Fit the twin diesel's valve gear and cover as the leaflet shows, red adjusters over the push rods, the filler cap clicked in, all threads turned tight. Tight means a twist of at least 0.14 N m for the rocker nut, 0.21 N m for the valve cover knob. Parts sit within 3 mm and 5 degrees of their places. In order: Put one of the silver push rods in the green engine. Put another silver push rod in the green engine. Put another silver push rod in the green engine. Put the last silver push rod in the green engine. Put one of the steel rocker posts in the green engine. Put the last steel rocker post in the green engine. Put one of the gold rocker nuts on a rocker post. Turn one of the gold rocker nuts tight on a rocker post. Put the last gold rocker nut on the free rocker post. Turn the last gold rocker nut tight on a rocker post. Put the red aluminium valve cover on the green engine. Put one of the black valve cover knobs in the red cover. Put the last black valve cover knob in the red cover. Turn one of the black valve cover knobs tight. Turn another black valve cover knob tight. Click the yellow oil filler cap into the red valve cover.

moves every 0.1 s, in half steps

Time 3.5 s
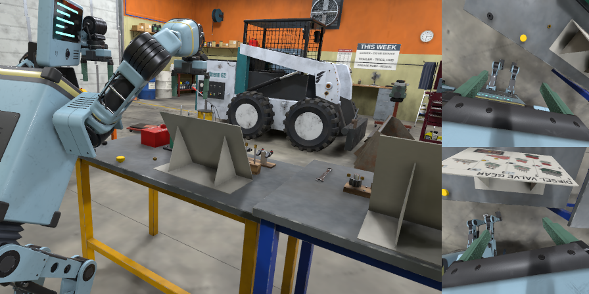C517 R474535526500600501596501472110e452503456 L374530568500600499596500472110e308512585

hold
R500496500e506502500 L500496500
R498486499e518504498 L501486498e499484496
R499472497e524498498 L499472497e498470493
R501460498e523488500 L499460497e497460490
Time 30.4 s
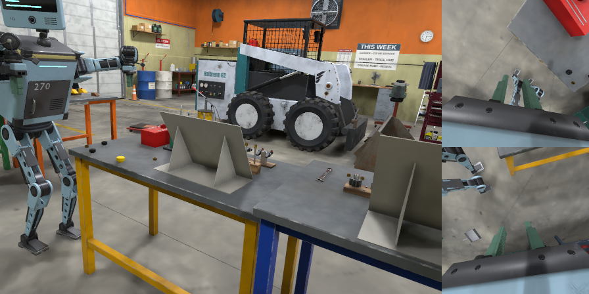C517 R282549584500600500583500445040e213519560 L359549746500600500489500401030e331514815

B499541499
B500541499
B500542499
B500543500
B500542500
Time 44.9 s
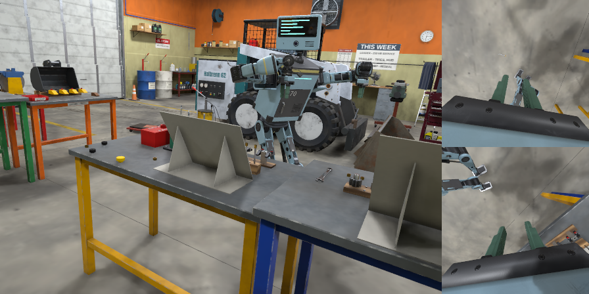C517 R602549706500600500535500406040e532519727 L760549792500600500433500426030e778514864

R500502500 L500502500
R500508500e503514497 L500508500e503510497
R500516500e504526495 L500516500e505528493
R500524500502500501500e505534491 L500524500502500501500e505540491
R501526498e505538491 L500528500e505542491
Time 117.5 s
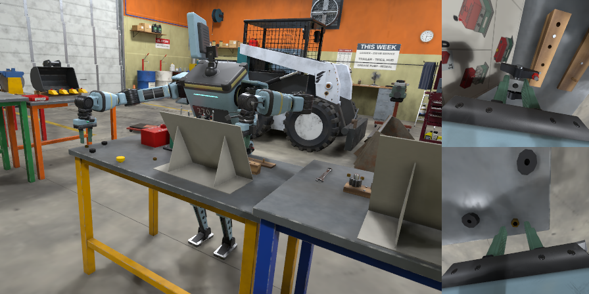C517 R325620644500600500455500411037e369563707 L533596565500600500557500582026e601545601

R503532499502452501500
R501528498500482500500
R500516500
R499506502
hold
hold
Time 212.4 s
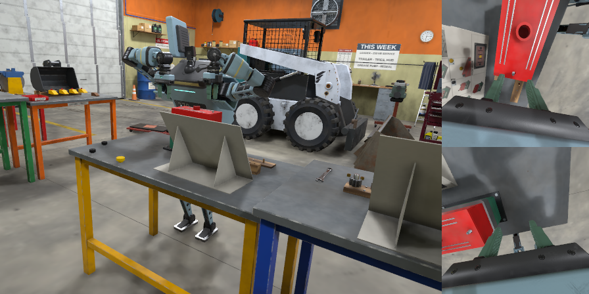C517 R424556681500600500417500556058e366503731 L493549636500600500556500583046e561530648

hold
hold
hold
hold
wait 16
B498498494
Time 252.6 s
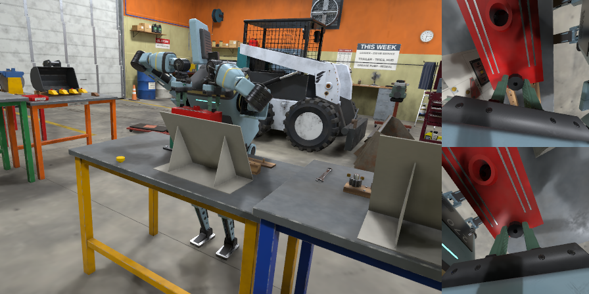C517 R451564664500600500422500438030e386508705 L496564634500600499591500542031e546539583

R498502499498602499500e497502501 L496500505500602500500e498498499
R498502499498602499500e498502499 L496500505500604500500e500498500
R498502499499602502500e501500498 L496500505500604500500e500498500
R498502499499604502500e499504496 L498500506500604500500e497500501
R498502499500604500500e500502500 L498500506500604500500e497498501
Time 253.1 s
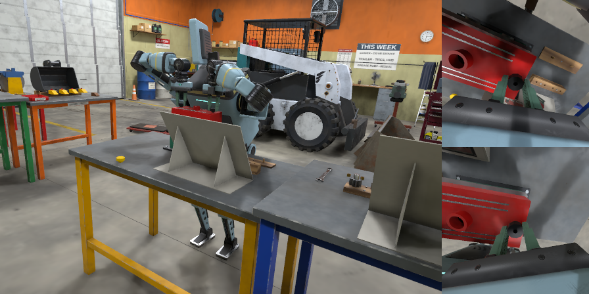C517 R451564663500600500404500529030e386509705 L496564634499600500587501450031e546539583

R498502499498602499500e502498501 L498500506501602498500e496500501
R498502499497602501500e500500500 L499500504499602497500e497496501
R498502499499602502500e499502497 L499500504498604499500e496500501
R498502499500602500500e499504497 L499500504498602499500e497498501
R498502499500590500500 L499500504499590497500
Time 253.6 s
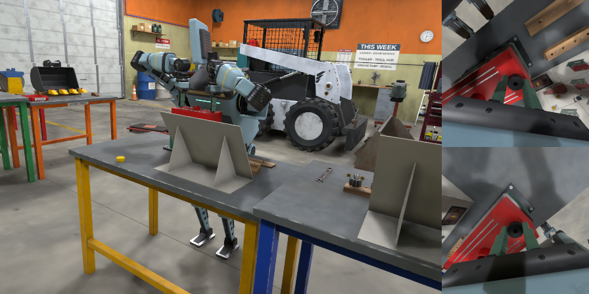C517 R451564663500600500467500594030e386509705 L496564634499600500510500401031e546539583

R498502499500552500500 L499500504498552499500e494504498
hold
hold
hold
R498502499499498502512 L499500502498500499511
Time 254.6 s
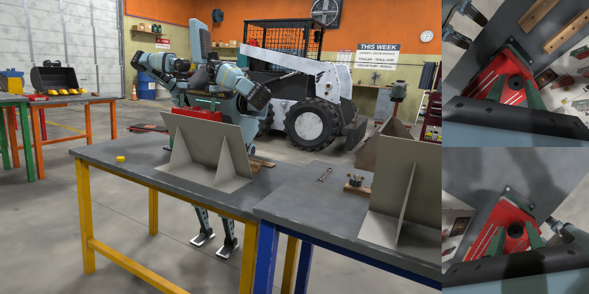C517 R451564663500600500472500596042e386508705 L496564634499600499504499400042e546538583

R500500500500410500500 L500500500502410501500e549428517
R502500501500396500500 L502498501501394503500
R500500500500394500500 L500500500501392503500e525462513
R500500500500392500500 L500500500500392500500
R500500500502392501500 L500500500500394500500
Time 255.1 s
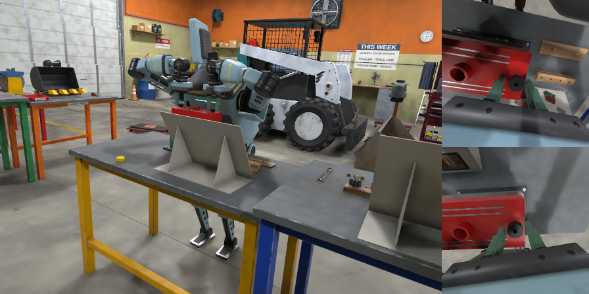C517 R451564664500600500405500531042e383519699 L496564634499600499585500448042e555524587

R500502500501394503500 L500500500500396500500
R500502500500396500500 L501500498502396501500
R500500500500396500500 L501500498501396503500
R500500500500394500500 L500500500499394502500e517468517
R502500501500394500500e504532478 L502500501500392500500
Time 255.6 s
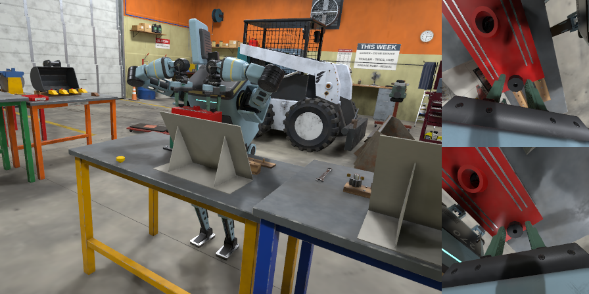C517 R451564663500600500422500437042e382530692 L496564634499600499590501543042e559517591

R500500500499394502500 L500498500500394500500
R500500500499394502500 L500498500500396500500e504486508
R500500500500396500500e505520487 L500500500502396501500
R501500498500398500500e500498500 L500500500501398503500e503496503
R500500500499398502500e500498500 L500500500499398502500e499504497
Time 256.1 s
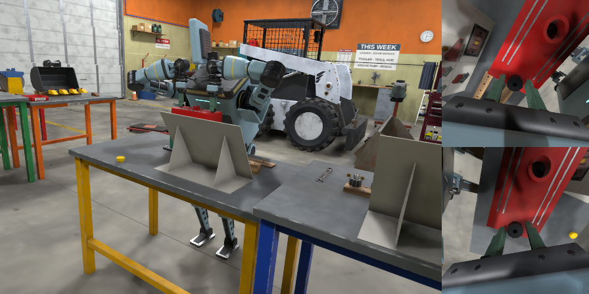C517 R451564663500600500508500400042e382536688 L496563634499600499516501599042e561513593

R500500500499398502500e500498500 L500502500500398500500e497504497
R500500500502398501500e500498500 L500502500500396500500e498500499
R500500500500398500500e499498502 L500500500500398500500e499502497
R500502500500398500500e501506498 L500500500499398502500e502500501
R500500500500398500500e501504498 L500500500501398503500e500504500
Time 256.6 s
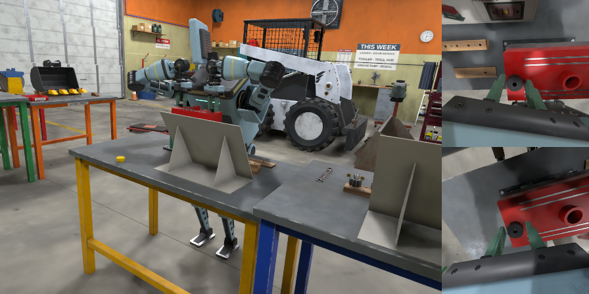C517 R451564663500600500586500449042e383536688 L496564634500600499428500569042e561513593

R500500500500398500500e500498500 L500500500502398501500e502500501
R500500500500398500500e500500500 L500500500502398501500e500500500
R500500500500398500500e499496502 L500500500499398502500e500502500
R500500500500398500500e501504498 L500500500499398502500e500500500
R500500500499398502500e498502499 L500500500500396500500
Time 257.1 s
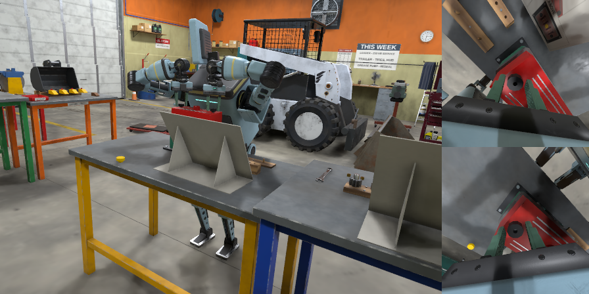C517 R451564664500600500591500541042e383536687 L496564634499600500402499481042e561513593

R500500500500416500500e500500500 L500500500500418500500
R500500500500456500500 L500498500500458500500
hold
L500500500500498500500
hold
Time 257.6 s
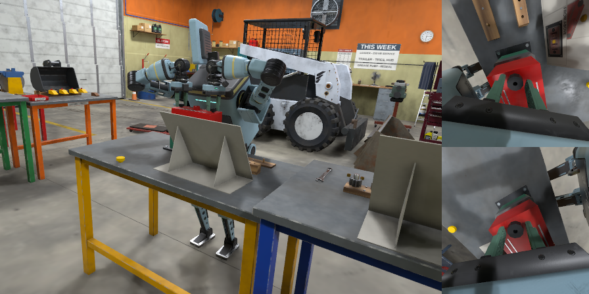C517 R451564663500600500576500565042e383536687 L496564634500600500411500454042e562510595

hold
R500500500500500500460 L500500500500502500460
R500500500500500500460 L500500500500500500460
R500500500500500500460 L500500500500500500460
L500500500500500500470
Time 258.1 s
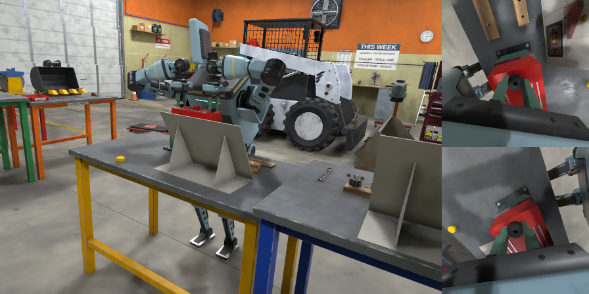C517 R451564663500600500576500565029e383536687 L496564634500600500411500454029e562510595

hold
hold
R500500500500520500500e497480514 L500500500500520500500e493522485
R500500500500562500500 L500500500500562500500
R498500499500596500500e494458528 L500500500500596500500
R498500499500606500500 L498500499500606500500
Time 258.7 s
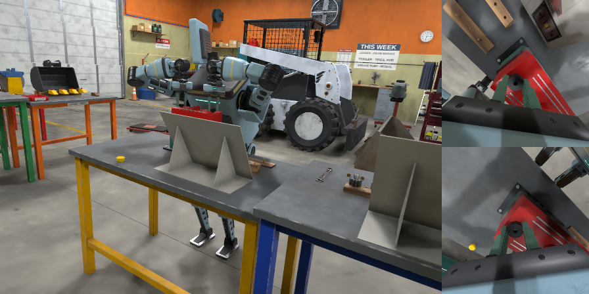C517 R451564663500600500598500520029e382530691 L496564634500600500400500503029e560516591

R500500500500606500500e500460525 L498500499500606500500
R500500500500604500500 L498500499501604498500
R500500500500604500500 L498500499501604498500e483526488
R500500500498606499500 L496500501499606497500
R500500500498606499500e505460527 L496500501498606499500
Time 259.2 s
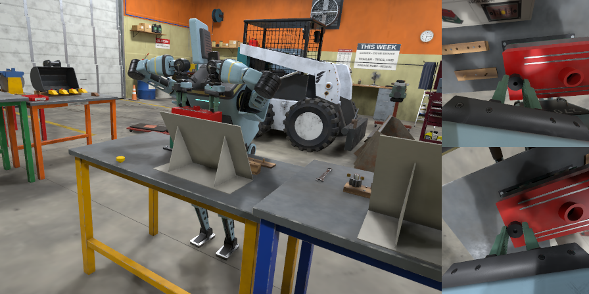C517 R451564663500600500571500430029e382520697 L496564634499600500447500585029e556525587

R500500500500606500500 L496500501499606497500
R500500500500608500500e510462525 L496500501499608497500e475530487
R500500500498608499500 L495500502498608499500
R500500500498608499500e512462526 L495500502498608499500
R498500499498604499500 L495500502498606499500
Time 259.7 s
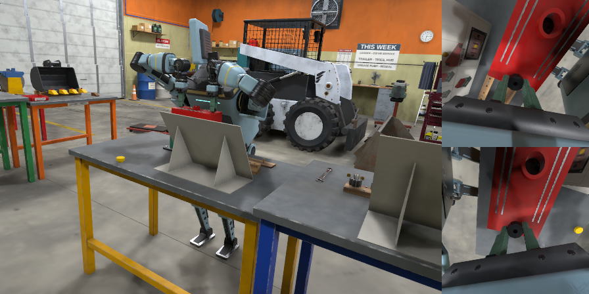C517 R451564664500600500479500402029e385510704 L496564634500600500543500590029e550534584

R498500499498602499500e502494505 L495500502498604499500
R498500499498604499500 L494500504498602499500e480520495
R498500499498602499500e501502498 L496500505498602499500e495498502
R498500499500602500500e499502497 L496500505497604501500e496498501
R498500499500602500500e501500498 L496500505497602501500e499496502
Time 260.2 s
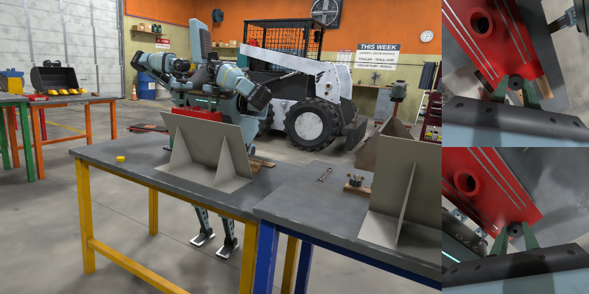C517 R451564664500600500408500461029e386509705 L496564634500600500599500517029e547539583

R498500499499604502500e500506494 L496500505500604500500e496498499
R498500499499602502500 L496500505500604500500e499494502
R498500499500602500500e500500500 L498500506500602500500e500498500
R498500499497604501500e499502497 L498500506500602500500e498500499
R498500499499604502500e501500498 L498500506500604500500e500498500
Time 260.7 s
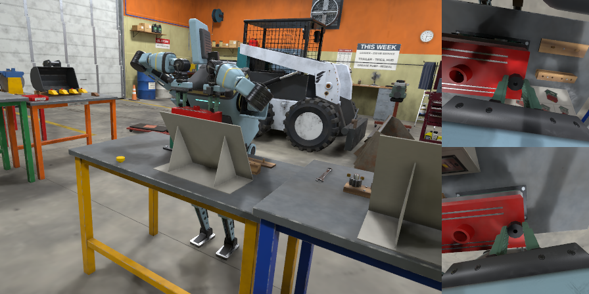C517 R451564664500600500415500553029e386509705 L496564634499600500570500429029e547538583

R498500499500602500500e499504497 L499500504500602500500e497502501
R498500499500602500500e500500500 L499500504500602500500e500498500
R498500499500602500500e500500500 L499500504498604499500e494504500
R498500499499576502500 L499500504498576499500
R498500499499536502500 L499500504498536499500
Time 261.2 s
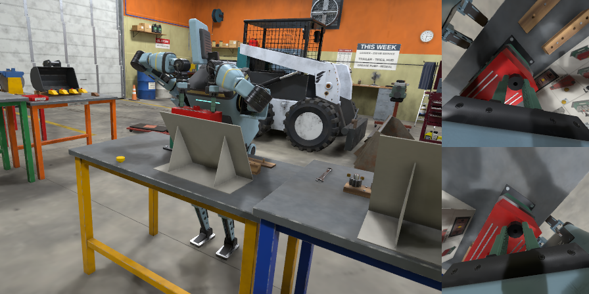C517 R451564664500600500480500598029e386508705 L496564634499600500497500400029e546540583

hold
hold
R498500499500498500513 L499500502498498499513
hold
hold
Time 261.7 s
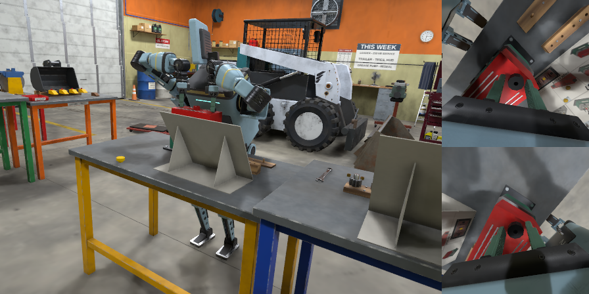C517 R451564663500600500481500598042e386508705 L496564634499600500496500400042e545540583

L500500500500500500500
R500500500500490500500e494512492 L502500501500490500500e511486504
R500500500500452500500e485540476 L502500501500454500500e539442510
R500500500500412500500 L500500500500416500500e550426515
R500500500500396500500 L500498500502398501500
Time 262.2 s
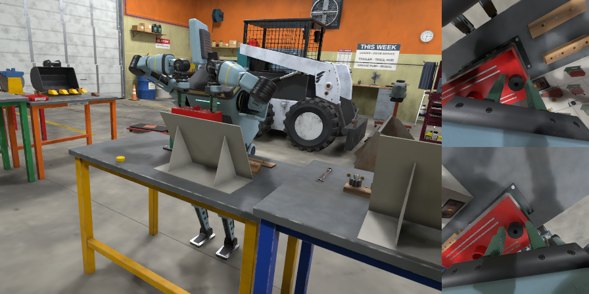C517 R451564663500600500441500581042e384515701 L496564634500600499537500407042e551531585

R500500500500394500500 L500498500501396503500e523464512
R500500500500396500500e494530481 L501500498500400500500
R500500500500396500500 L500500500500400500500
R502500501500394500500e498528480 L500500500499398502500
R502500501500394500500 L500500500499398502500
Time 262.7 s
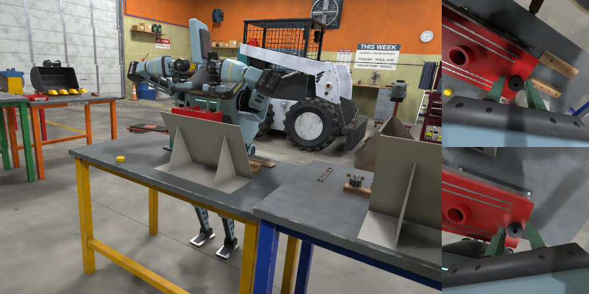C517 R451564663500600500400500495042e382524696 L496564634499600499597501477042e556522588

R500500500499394502500 L500500500502398501500
R500500500499394502500 L500500500502396501500
R500500500500392500500 L500500500500396500500e516470514
R500500500500392500500 L500498500500398500500e507482509
R500500500500396500500e504528482 L500498500499398502500
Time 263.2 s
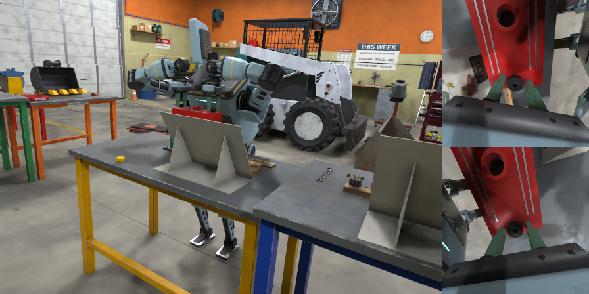C517 R451564664500600500450500413042e382534689 L496564634500600499575501567042e559516591

R501500498499398502500e504514489 L500500500499400502500e502498501
R500500500499398502500e501498498 L500500500502402501500e498508495
R500502500501398503500e499496502 L500500500502402501500e499506496
R500500500500398500500e499498502 L500500500500400500500e498502499
R500500500500398500500e499496504 L500500500500400500500e497504497
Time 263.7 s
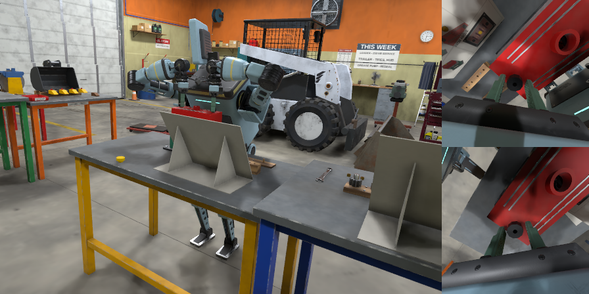C517 R451564663500600500542500409042e383535688 L496564634500600499491501600042e559516591

R500498500500398500500e501502498 L500500500500402500500
R500500500500398500500e501504498 L500502500499402502500e502498501
R500500500500398500500e501504498 L500500500499402502500e501504498
R500500500499398502500e499496502 L500500500502402501500e499508496
R500500500500398500500e501500498 L500500500502402501500e502500501
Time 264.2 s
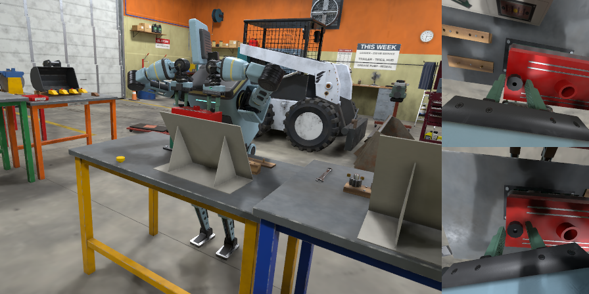C517 R451564663500600500598500482042e383535688 L496564634500600500415500553042e559516591

R500500500500398500500e499496504 L500500500499400502500e501504496
R500500500500418500500 L500500500499420502500
R500500500500458500500 L500500500500460500500
R500502500500488500500e499498502 L500500500500488500500
hold
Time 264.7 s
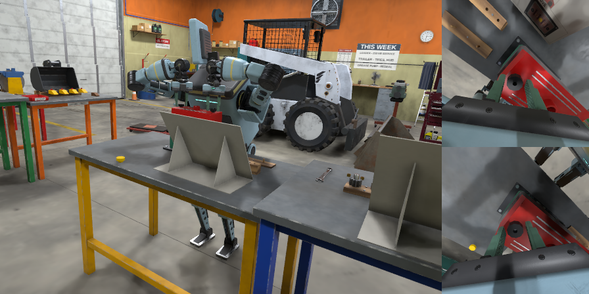C517 R451564663500600500596500529042e383536688 L496564634500600499400500509042e559516591

hold
R500500500500500500460 L500500500500502500460
R500500500500500500460 L500500500500500500460
R500498500500500500460 L500500500500500500461
hold
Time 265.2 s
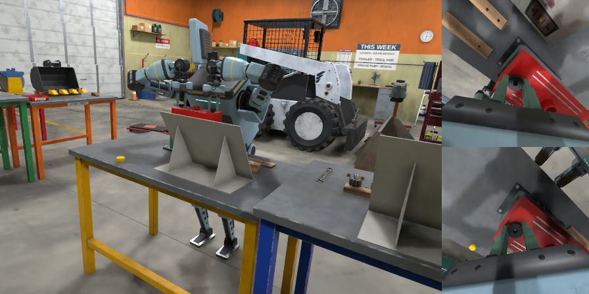C517 R451564663500600500596500529029e382535688 L496564634500600499400500510029e559516591

R500500500500520500500e499482510 L497500501500520500500
R500500500500564500500 L497500501500562500500
R500500500500596500500e498458525 L497500501500596500500
R500500500500606500500 L497500501501608498500
R500500500500608500500 L497500501501608498500
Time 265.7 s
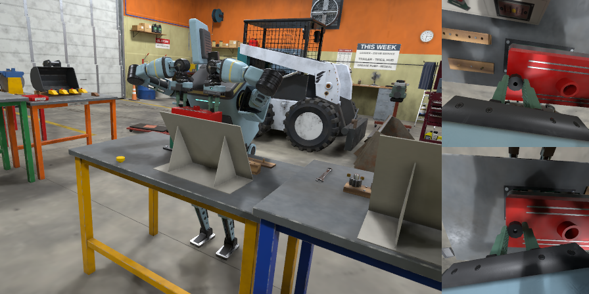C517 R451564663500600500591500460029e382528693 L496564634499600499430500571029e557522588

R500500500500610500500e502460524 L497500501501608498500
R500500500500610500500 L497500501499610497500
R500500500498610499500e506460525 L497500501499610497500
R498500499498608499500 L497500503499610497500
R498500499498608499500e508462526 L497500503498608499500e475528493
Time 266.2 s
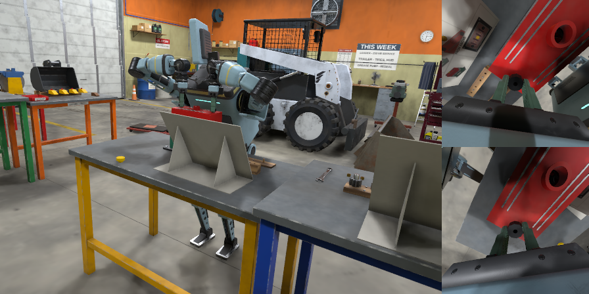C517 R451564664500600500514500401029e383518699 L496564634499600500523500597029e552531585

R498500499498608499500 L497500503498608499500
R498500499498608499500e512462526 L497500503498610499500
R498500499498608499500 L497500503498610499500e473526497
R498500499498606499500 L497500503498606499500e485510499
R498500499497604501500e506486508 L497500503498604499500e493496502
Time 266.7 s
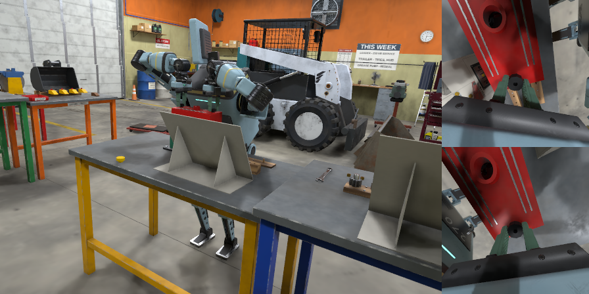C517 R451564664500600500424500435029e386507706 L496564634499600500594500535029e547538583

R498500499497604501500e502500501 L497500503498606499500e493496502
R498500499497604501500e501504498 L497500503498604499500e496494501
R498500499499604502500e501500498 L497500503497604501500e494498500
R498500499499604502500e500498500 L497500503497604501500e496494501
R498500499499604502500e500498500 L499500504497604501500e496496501
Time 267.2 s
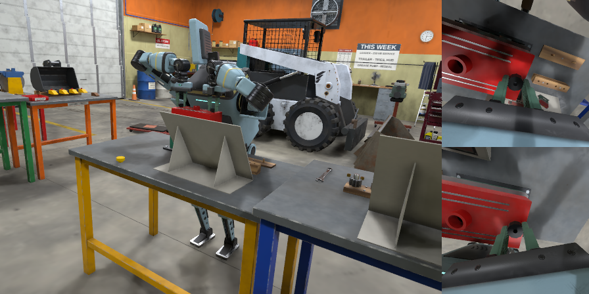C517 R451564664500600500404500527029e386508706 L496564634500600501582501443029e547538583

R498500499499604502500e501500498 L499500504497604501500e496496501
R498500499499602502500e501500498 L499500504497604501500e492504499
R498500499499604502500e501500498 L499500504497606501500e494500500
R498500499499604502500e502496501 L499500504497604501500e496498501
R498500499499600502500 L499500504497600501500e496500501
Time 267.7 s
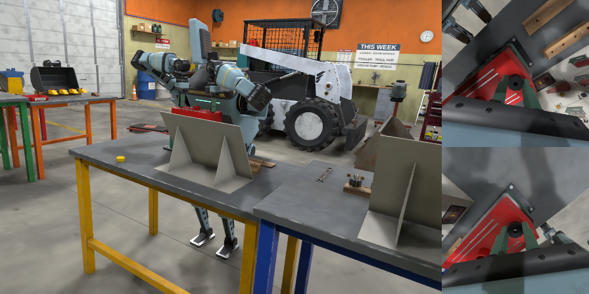C517 R451564663500600500466500594029e386508706 L496564634500600501502501400029e547539583

R498500499499570502500 L499500504497570501500
L499500502497530501500
hold
L499500502497502501500
R498500499500504500531 L499500502497502501513
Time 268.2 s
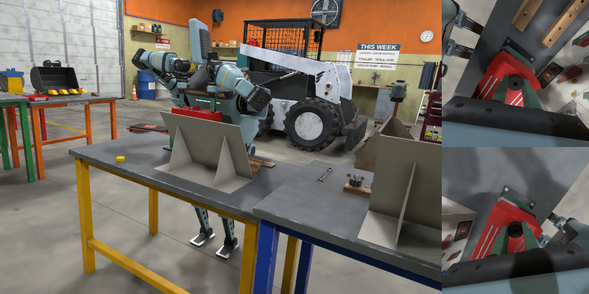C517 R451564663500600500487500599029e387505707 L496564634500600501479501402031e546540583

hold
hold
hold
hold
hold
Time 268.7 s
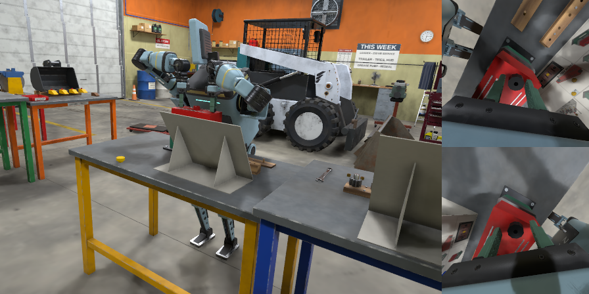C517 R451564663500600500488500599060e387505707 L496564634499600500479499402042e546540583

R500498500 L500500500500496500500e506490502
R497482497e497504497 L500500500500464500500e534450512
R491462490e494512494 L500500500500424500500e549424517
R471464467500498500500e484536479 L500498500502402501500
R447480439500496500500e480546474 L500498500501396503500e527460514
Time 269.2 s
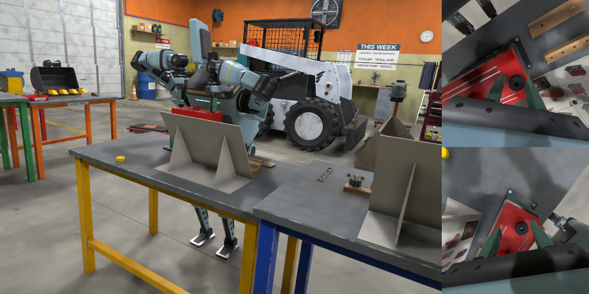C517 R447558659500600500487500599060e385509705 L496564634499600500535500407042e553528586

R430506422 L499500497499398502500
R427526419499496502500 L501500498500400500500
R429548420499496502500 L500500500502398501500
R431564420499496502500 L500500500501398503500
R432574423499496502500 L500500500500426500500
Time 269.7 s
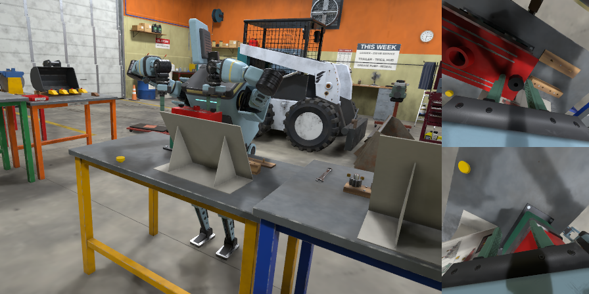C517 R427568637500600500484500599060e381521699 L496564634499600499596501472042e557521588

R435576426e497542473 L500500500500468500500
R435578426500496500500e501538473
R435578426
R436578424497496501500
R435578426497496501500
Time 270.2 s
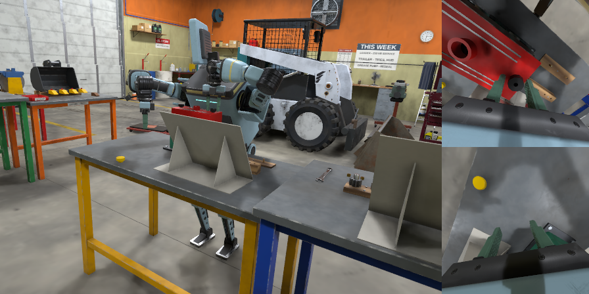C517 R410589617501600500481500598060e382534690 L496564634499600499598501479042e558521589

R435580426499496502500
R436578424
R437576427497496501500e534544451
R440572430497496501500
R446562436
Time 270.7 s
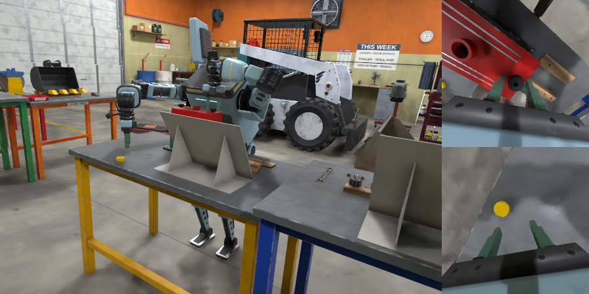C517 R393609598501600501479499598060e390547677 L496564634499600499598501479042e558520589

R457556449499498502500
R470534464
R487516483
hold
R499500497497498501500
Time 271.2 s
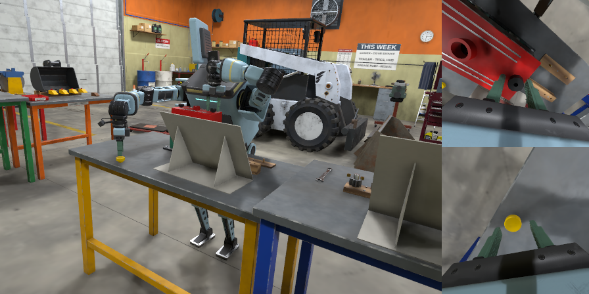C517 R388615593500600500478500598060e399554668 L496564634499600499598501479042e558520589

hold
hold
hold
L500500500500500500460
L500500500500500500460
L500500500500500500461
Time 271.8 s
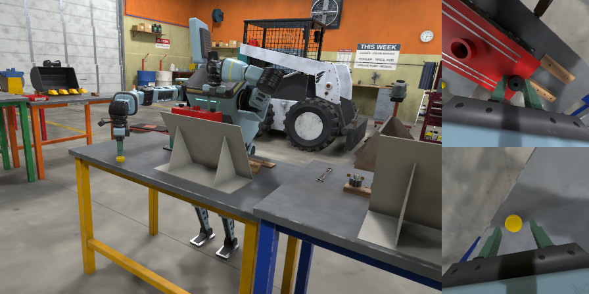C517 R387615592500600500477500597060e399554668 L496564634499600499598500479029e558520589

hold
R500502500 L497500501500508500500
R501514496 L497500501500544500500
R501526492 L497500501500576500500
R500536494 L497500501500558500500e491514495
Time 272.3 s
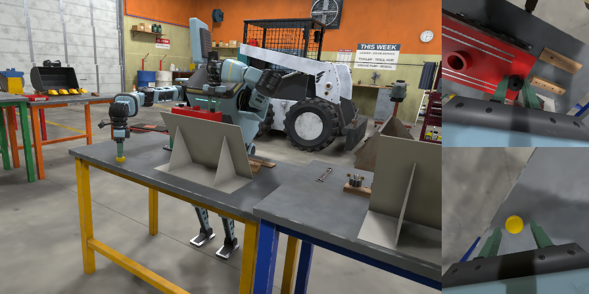C517 R388618591500600500477500597060e401556667 L496564634499600499588500452029e556523587

R501540498 L497500501500524500500
R500528500
hold
hold
hold
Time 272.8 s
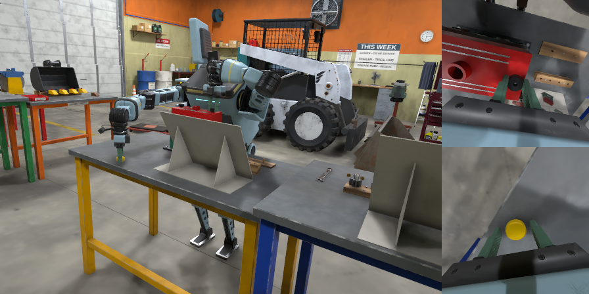C517 R388623591500600500477500597060e402559666 L496564634499600500582500443029e556523587

L497500501500546500500
L497500501500582500500
L497500501500562500500
L497500501500524500500
hold
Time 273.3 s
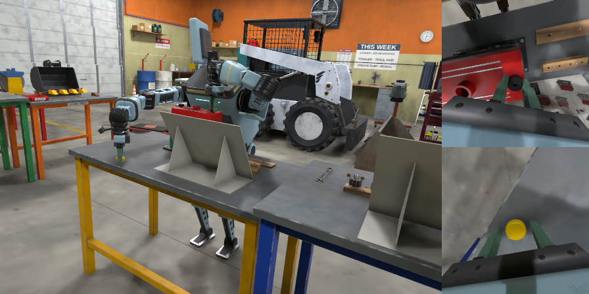C517 R388623591500600500477500597060e402559666 L496564634499600500553500415029e554528586

hold
L497500501498526499500e494500500
L497500501498546499500
L497500501498536499500
hold
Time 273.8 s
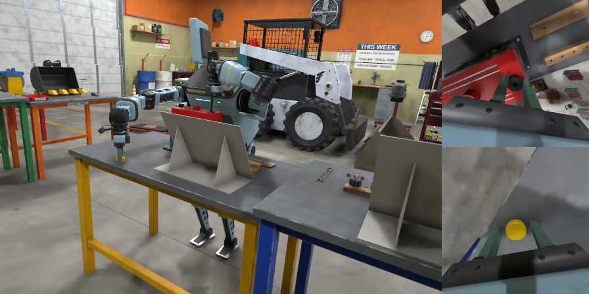C517 R388623591500600500477500597060e402559666 L496564634499600500533500406029e553530585

hold
L497498503498546499500
L497498503498584499500e479522495
L497498503498564499500
L497498503498524499500
